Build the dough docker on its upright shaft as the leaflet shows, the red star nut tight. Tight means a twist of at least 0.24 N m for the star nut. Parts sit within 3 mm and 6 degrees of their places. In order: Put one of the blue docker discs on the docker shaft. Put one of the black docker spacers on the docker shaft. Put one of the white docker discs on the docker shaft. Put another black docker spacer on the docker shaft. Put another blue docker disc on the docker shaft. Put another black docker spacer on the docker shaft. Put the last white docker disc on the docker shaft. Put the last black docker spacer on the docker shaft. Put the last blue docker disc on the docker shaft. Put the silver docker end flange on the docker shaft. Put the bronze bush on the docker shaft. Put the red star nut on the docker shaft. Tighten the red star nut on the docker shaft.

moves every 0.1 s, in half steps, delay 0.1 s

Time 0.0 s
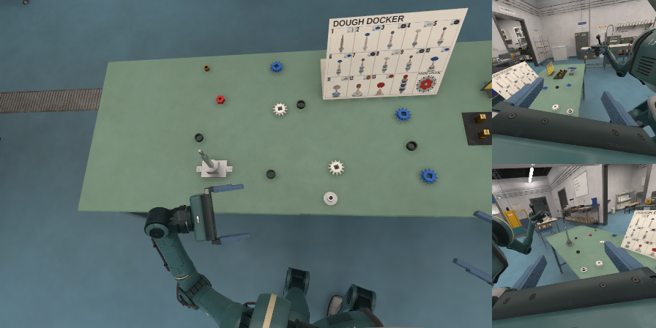C571 R603685267415507552552496585110e642741193 L478679281599508513510533406110e432735230

hold
E489501
E465502
E434505
E412506
E412506
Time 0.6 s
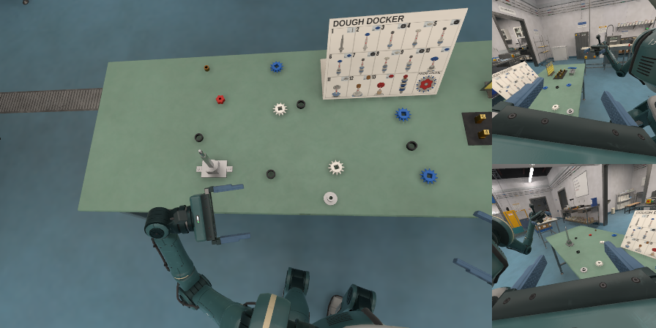C571 R603685267415507552552496585110e642741193 L478679281599508513510533406110e432735230

E435504
hold
hold
hold
hold
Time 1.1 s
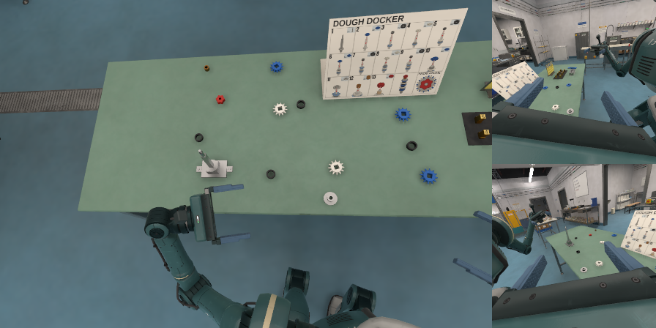C571 R603685267415507552552496585110e642741193 L478679281599508513510533406110e432735230

hold
hold
R508520518497502497465
R518544538492504492500
R527564554491506489500
R532576565490508487500
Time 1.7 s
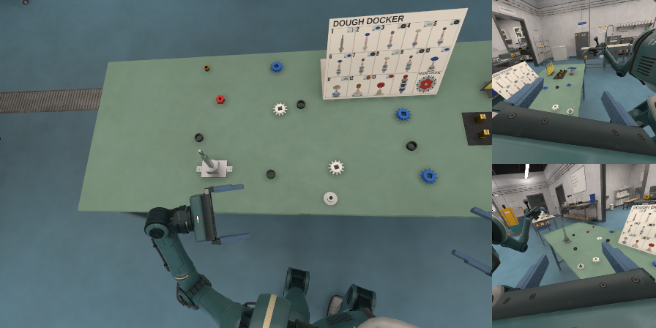C571 R605691272416512553553497585097e642740193 L478679281599508513510533406110e432735230

R532582571487510486500
R534582570485510485500
R534582570487510484500
R534582568487510486500e498494527
R534582568487510486500e496496530
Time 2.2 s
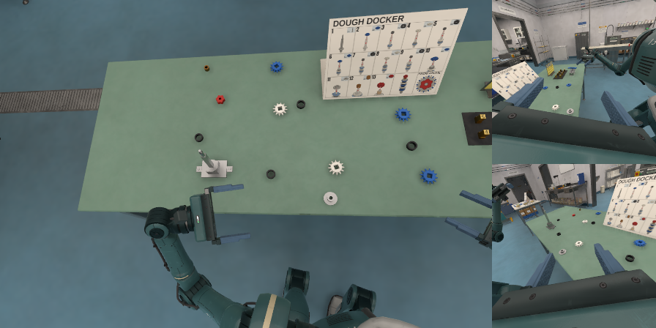C571 R614712290423529557559499581075e643738196 L478679281599508513510533406110e432735230

R534582568487510486500e497492534
R534580570487510486500e497488538
R534580570487510486500e496486541
R536580569487510484500e494486546
R534582568487510484500
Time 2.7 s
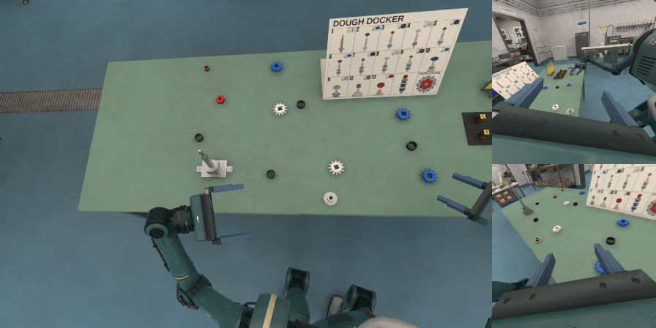C571 R623734307432545558565501576075e642736206 L478679281599508513510533406110e432735230

R532582569487512486500
R526584565487510486500
R511574552492506491500
R496560536
R493534518
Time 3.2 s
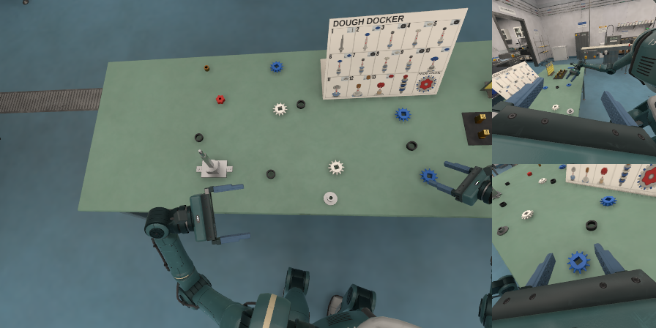C571 R628754323441557557570501572075e639732219 L478679281599508513510533406110e432735230

hold
hold
R500500500500502500500
hold
hold
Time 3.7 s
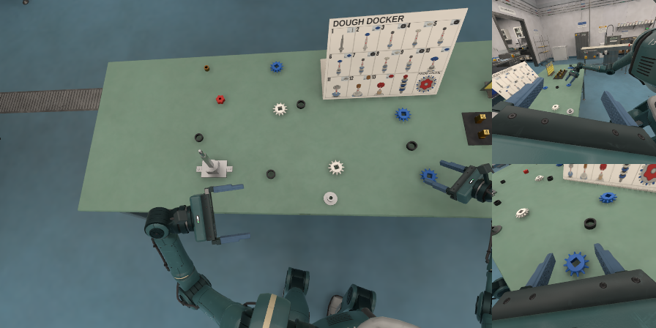C571 R628757324442557558571500571075e637732221 L478679281599508513510533406110e432735230

R498518501
R496538500
R495546498
R495540498500502500500
R497524499
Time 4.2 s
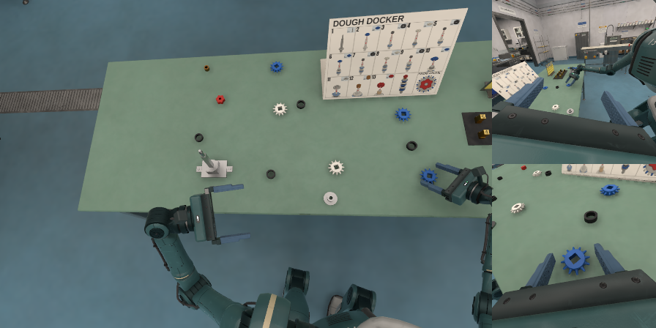C571 R627764324442557558571500571075e636733220 L478679281599508513510533406110e432735230

hold
hold
R500500500500500500460
R500500500500500500460
R500500500500500500460
R500500500500500500460
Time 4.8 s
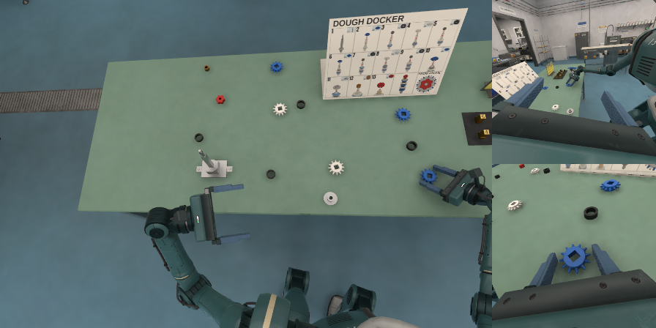C571 R627766324442557558571500570062e635734220 L478679281599508513510533406110e432735230

R500500500500500500460
R500500500500500500490
R500500500500500500490
R500500500500500500490
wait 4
R495470498
R485440496e504502489
R460424487500504500500
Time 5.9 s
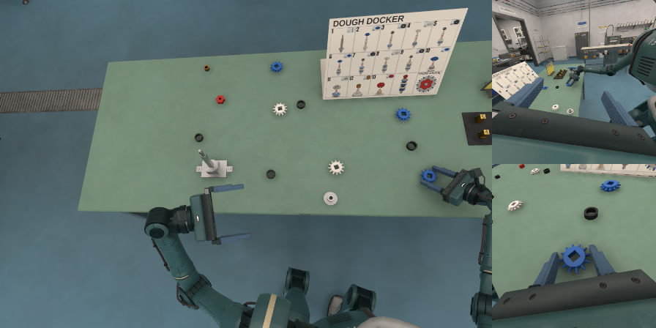C571 R626765324442557558571500570057e635734220 L478679281599508513510533406110e432735230

R433430481500508500500
R418430476500510500500
R416432477500510500500
R416432477501508502500e483514492
R414434476501508502500
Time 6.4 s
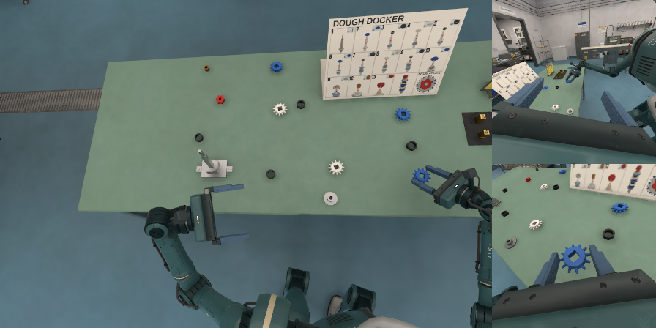C571 R610746319447558562576499565057e635738213 L478679281599508513510533406110e432735230

R414432476501510502500
R414434476498510501500
R416434477498510501500
R414434478500510500500e466500536
R414432476500510500500e457498542
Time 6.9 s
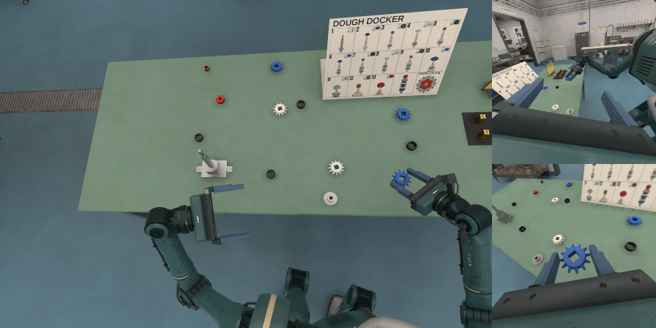C571 R588728313453557567582500558057e630740216 L478679281599508513510533406110e432735230

R416434477500510500500
R416434477500508500500
R418436476498508501500
R430444480498508501500
R446458486500506500500
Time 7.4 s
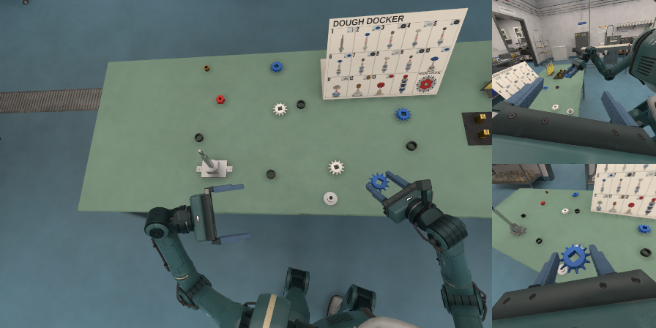C571 R566711307459557571586500550057e618737229 L478679281599508513510533406110e432735230

R471476493
R490492498
hold
hold
hold
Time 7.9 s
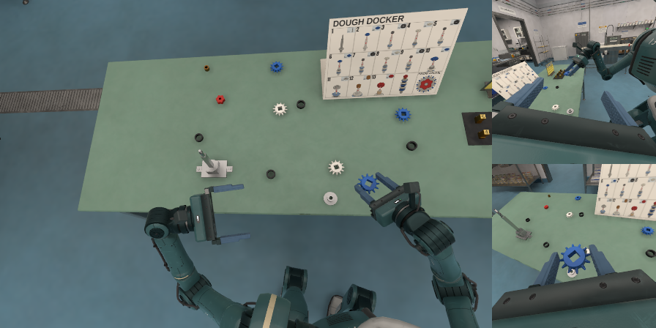C571 R558705305461557572588500548057e614733234 L478679281599508513510533406110e432735230

B501503506
B504509516
B507516528
R496500502500502500500 B509522538
B511527547
B513532555
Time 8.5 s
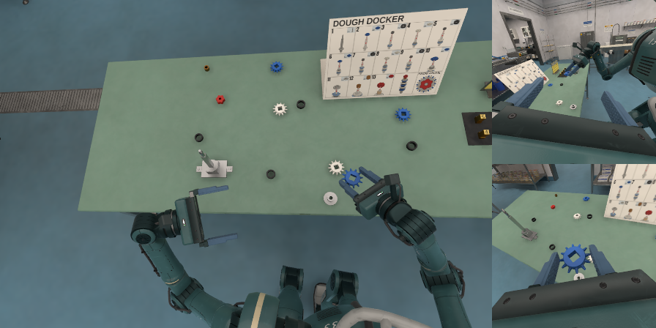C571 R545705310456557569584500554057e605734243 L467679280598508520517533407110e424735226

B514535562
B514536564
B514537565
B514537564
B514535561
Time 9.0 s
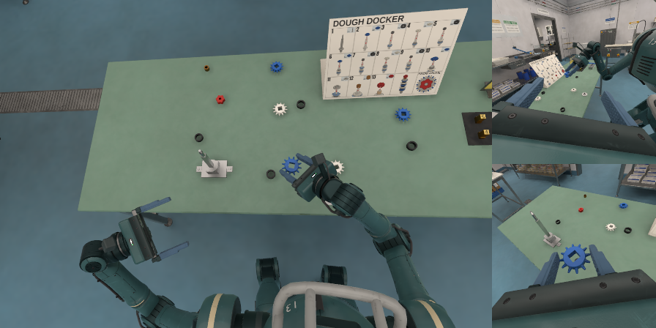C571 R502705320442557558571500571057e575734268 L432679274591508541537533413110e402735212

B513531555
B511527549
B509522540
B507517529
B504510518
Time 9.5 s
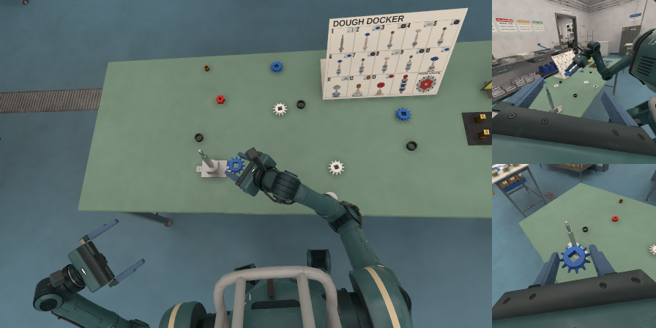C571 R463705321432557546556500583057e544734284 L403679262581508558553533422110e386735196

hold
hold
hold
hold
hold
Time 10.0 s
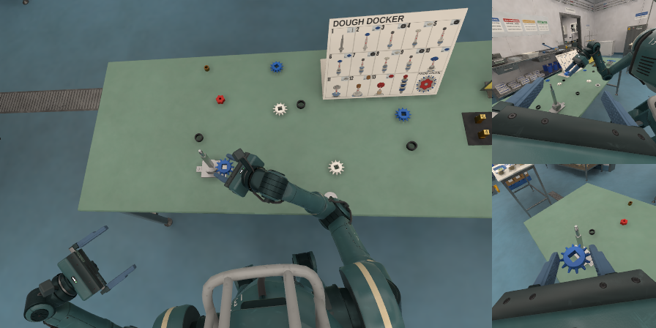C571 R457705320431557544554500584057e539734286 L399679260579508560555533423110e384735193

hold
R482510518
R462520536
R455524543
R459520540
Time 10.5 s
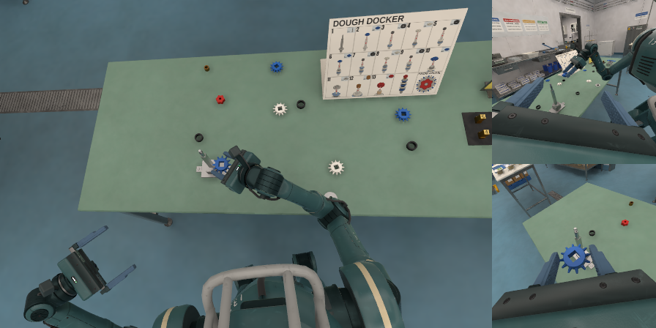C571 R453707324431557544553500585057e538733286 L399679260579508560555533423110e384735193

R475512523
R491504509
hold
hold
R500500500
R496500502
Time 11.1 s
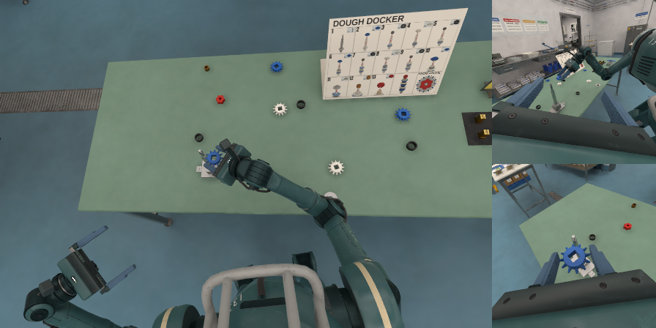C571 R447710329431557544553500585057e535732287 L399679260579508560555533423110e384735193

R481500512
R461500524
R450500533
R450500533
R461506526
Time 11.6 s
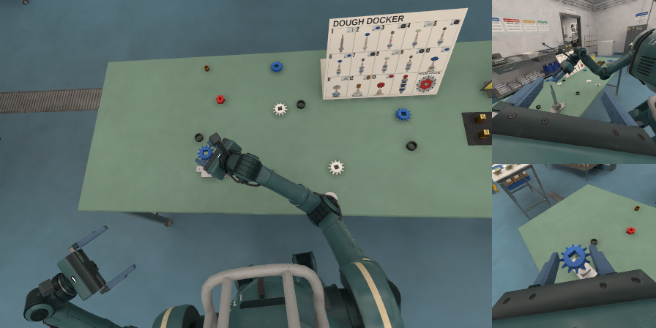C571 R439710335431557544553500585057e531729288 L398679260579508560555533423110e384735193

R472510517e496480514
R485510510e507486513
R493512507
R496522502
R498534500
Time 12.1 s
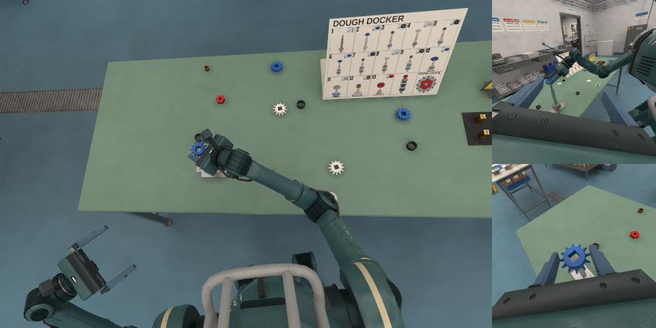C571 R434713338431557544553500584057e529725290 L399679260579508560555533423110e384735193

R500552500
R502564500
R502562500
R500558500
R498574500
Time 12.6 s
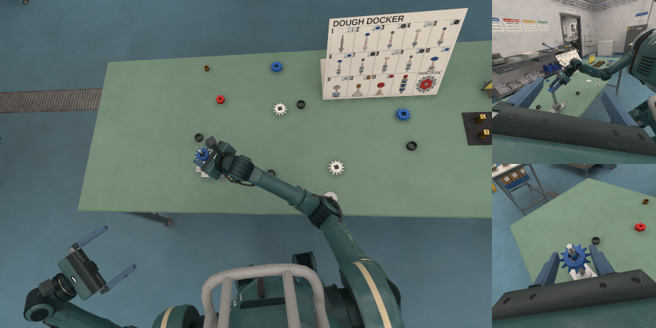C571 R434727338431557544553499585057e532731286 L399679260579508560555533423110e384735193

R500592500
R502600500
R502594500
R500572500
R500544500
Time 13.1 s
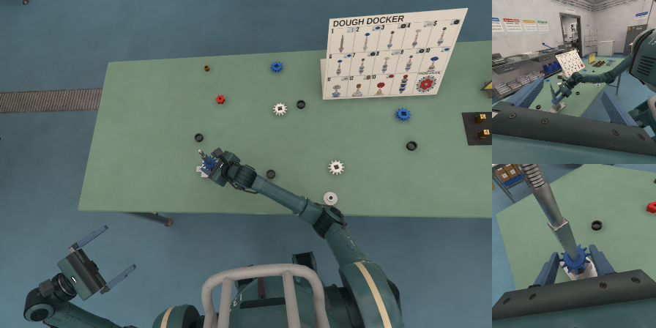C571 R434750338431557544553499585057e536738280 L399679260579508560555533423110e384735193

R500520500
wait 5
R500498500
hold
hold
hold
R500500500500500500515
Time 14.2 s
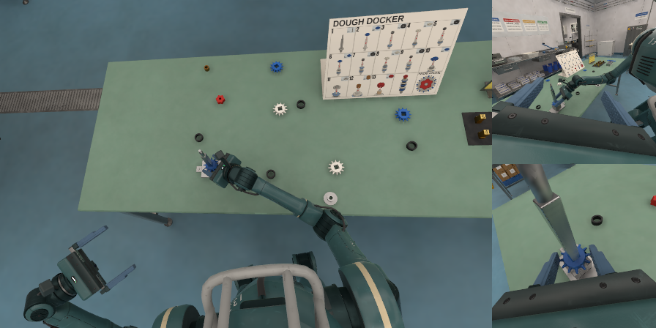C571 R434754338431557544553499585057e536740278 L399679260579508560555533423110e384735193

hold
hold
hold
R513492491 L500510514498498500460
R537478478 L498526540494494501460
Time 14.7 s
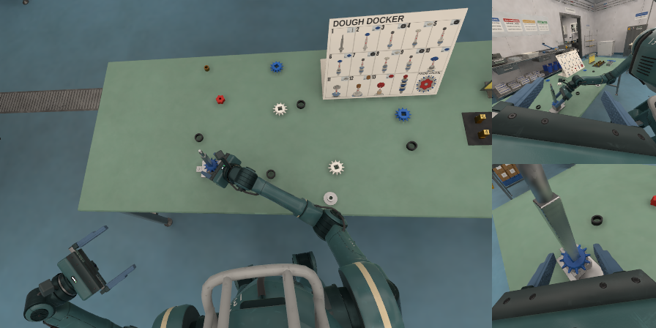C571 R434754338431557544553499585072e536740278 L399679260579508560555533423110e384735193

R567468473500502500503 L496544568490490501460
R591464478498506500500e568518483 L496556588486486502460
R605468494498508498500 L495564598486484502463
R611474512498512498500 L495566600486484502500
R614480525498514498500 L495566600486484502500
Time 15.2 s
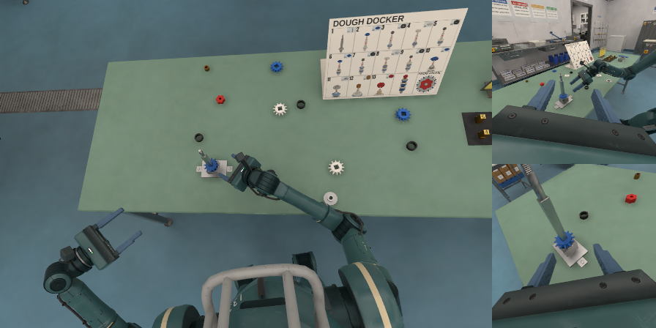C571 R455746334433558547557499582072e551743275 L398692280573515567562526426065e383735195

R616482527498514498500 L497566600486484502500
R616484525498514498500 L501566599486482502500e496500540
R616488523498514500500 L503566599484482502500e499500544
R619492519498516498500 L505568599484482502500e500500550
R619498511500516498500 L509566598483482504500
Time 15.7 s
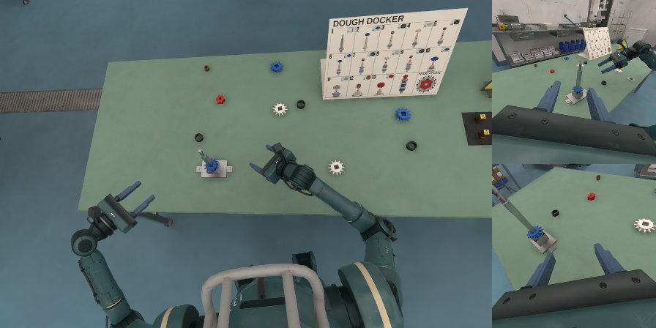C571 R485741340440559554567500574075e572741272 L398708306563525573572516432051e382734203

R618504503500516498500 L513566596485482504500
R617510497498514498500 L516564594486482502500
R616518493498514498500 L520566595484482502500
R616524487498516500500 L524566595484482502500
R613528480498516500500 L528564594484482502500
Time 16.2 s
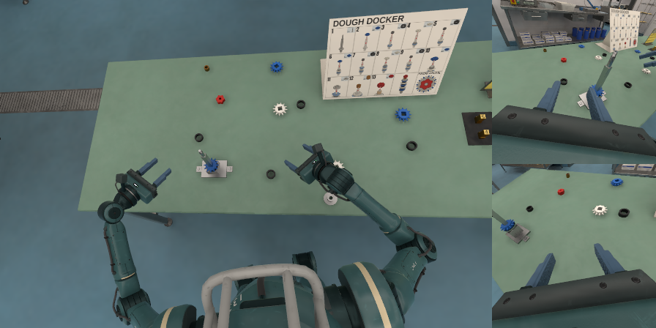C571 R516744340449560561577500564075e595735260 L402725331552537577581509441051e384735219

R611530478498514498500 L532564590484482502500
R609534476498514498500 L534562588486482502500
R609536476500516498500 L534562588486482502500
R590542486500514498500 L534564590486482502500
R554552504 L534564588486482502500
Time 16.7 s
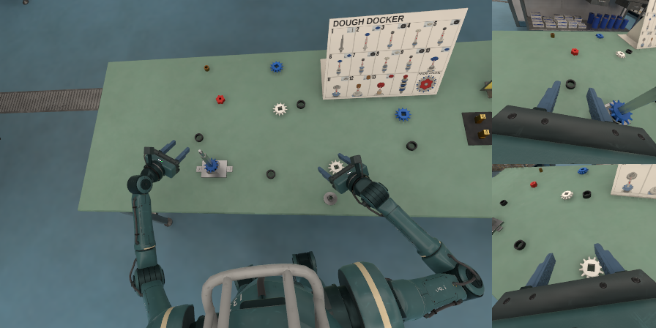C571 R545752334458561567585500553075e613723239 L411742355540549578588502453051e394735238

R523548515498504500500 L530566578488486503500
R505528509 L523562561
R500508502500502500500 L514548538498496502500
R500500498
hold
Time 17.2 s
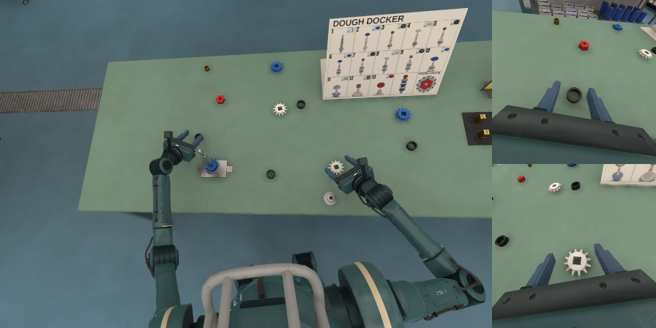C571 R550760335460562568586500551075e613723235 L418756371534555577592500460051e406732253

L498500500
hold
hold
L509514505
L515528508
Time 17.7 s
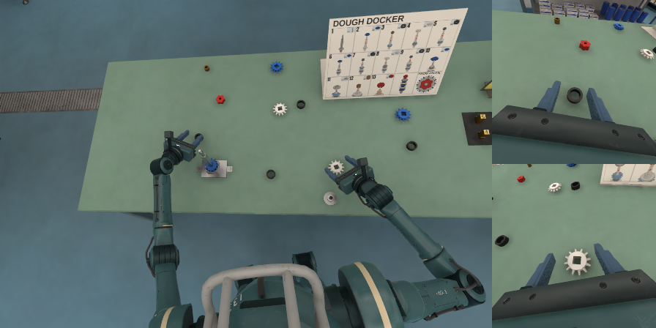C571 R550759335460562568586500551075e613723235 L418757371533555577592500460051e406732253

L513536508
L506530503
L500518500
L500508500498500500500
hold
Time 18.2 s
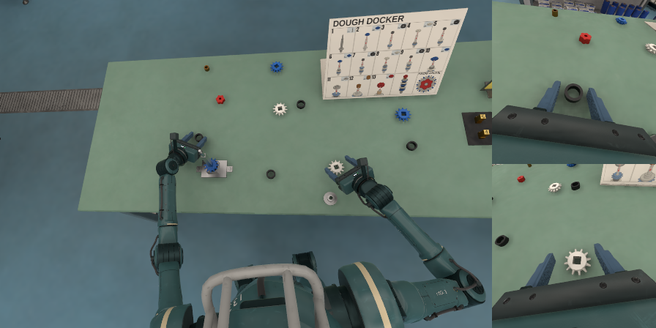C571 R550759335460562568586500551075e613723235 L420764372533555577592500460051e410732255

L500500500500500500460
L500500498500500500460
L500500500500500500460
L500500500500500500463
hold
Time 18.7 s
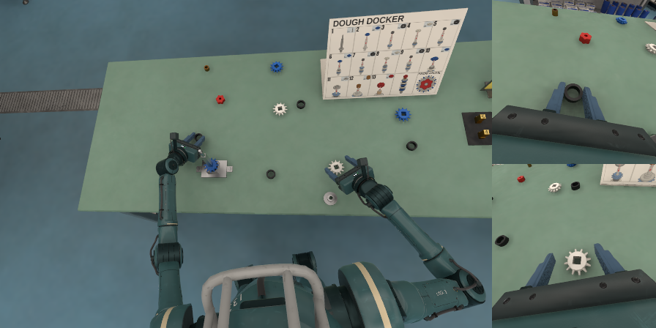C571 R550759335460562568586500551075e613723235 L420764372534555576592500460033e410732255

hold
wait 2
L500470498
L499440494
L496412481e466494484
L494406467e458496475
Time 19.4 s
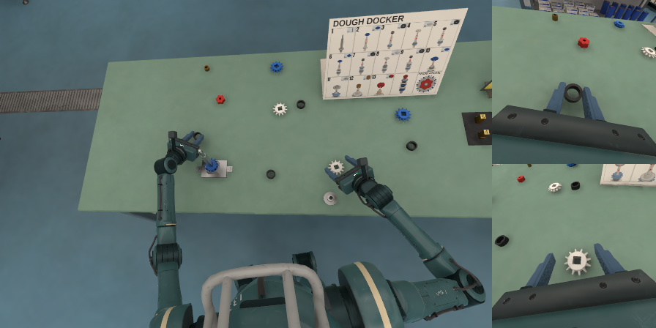C571 R550760335460562568586500551075e613723235 L420758371533555577592500460032e408732254

L493398457500502498500e457496475
L493400455e462492480
L491400455
L493400451
L498402445
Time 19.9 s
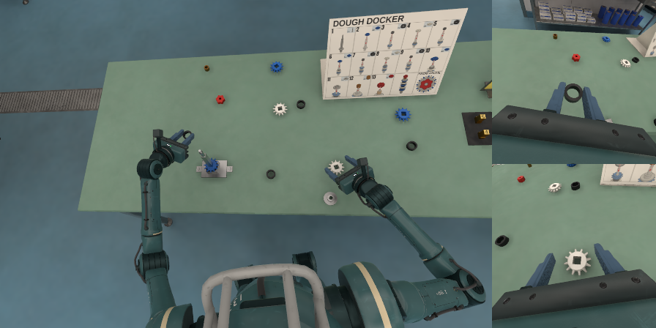C571 R550759335460562568586500551075e613723235 L417732361533555577592500460032e398730248

L507406440
L520418432500504500500e497504492
L535432421e527526497
L550454415e554544500
L558474416e572552500
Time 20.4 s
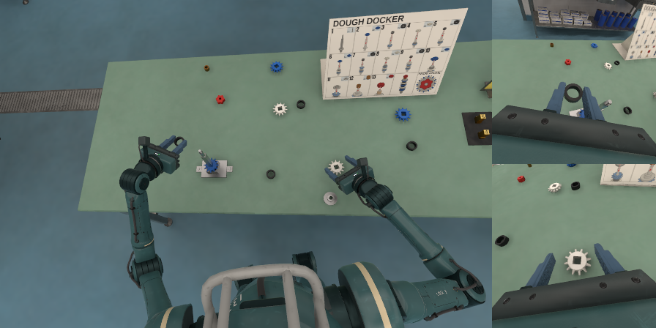C571 R550760335460562568586500551075e613723235 L420710343534555576591501459032e395731245

L556492428e579548497
L546502447500502498500e573540496
L527504471e546522499
L511504489e520508500
hold
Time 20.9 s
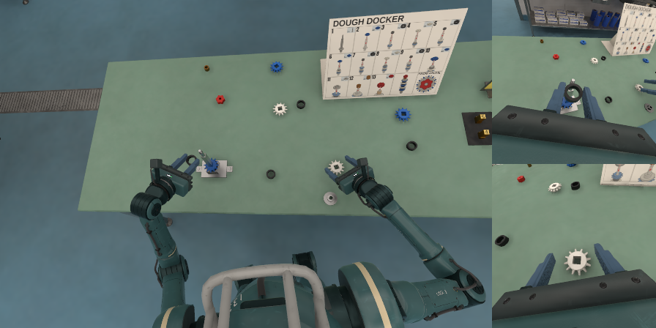C571 R550760335460562568586500551075e613723235 L432708327535554576591500459032e412742244

hold
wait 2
L502500500
hold
L502500500
hold
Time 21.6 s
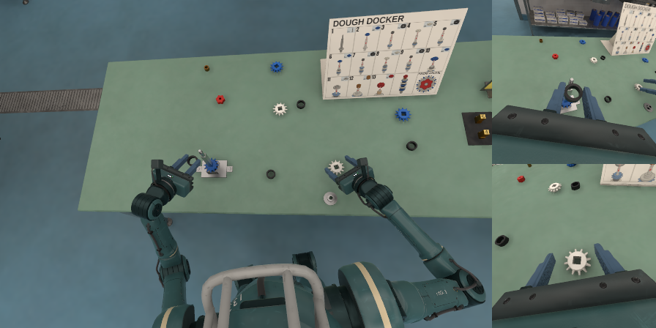C571 R550760335460562568586500551075e613723235 L432708327535555576591500459032e413742244

hold
L506500521500500502500e520496518
L512500540e541492533
L515502548e549492534
L511506542e545494525
L507510527e529498511
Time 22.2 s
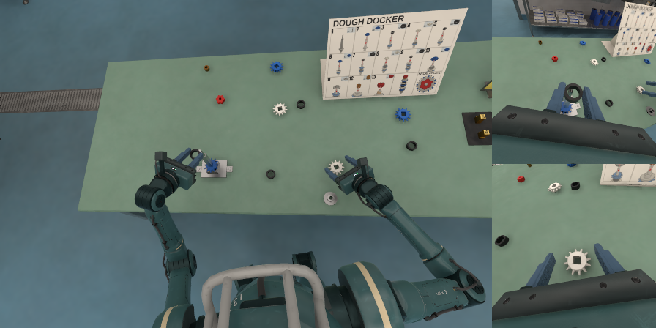C571 R550760335460562568586500551075e613723235 L434708333535555576591500458032e419740249

L504514515e516504500
L501528506e521512488
L502542502e534520482
L502554500e529526471
L500560498
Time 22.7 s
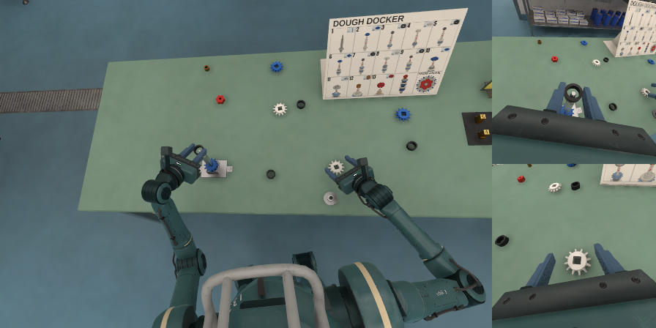C571 R550759335460562568586500551075e613723235 L435714338535555576591500458032e426742249

L498560498
L500560500
L500570500
R500504500 L500582500
R500516502 L500586498
